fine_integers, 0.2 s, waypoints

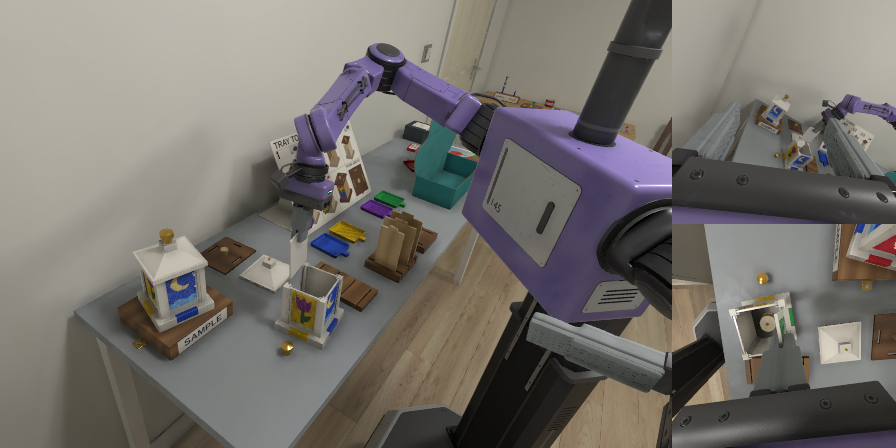R 488 -150 235, 10 14 -98, 81 -58 0, 3. L 424 392 477, 66 -74 -13, -66 -65 38, 94. Base. Camera 597 514 694, -22 -81 -53, -97 20 11
48815,-15033,23460,-27142,-13963,-2394,279,42438,39166,47663,18672,-4299,13648,9400,0,0,0

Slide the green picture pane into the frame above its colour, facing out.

48849,-15018,23266,-27162,-13934,-2397,0,42423,39159,47675,18665,-4301,13651,9400,33,0,-5
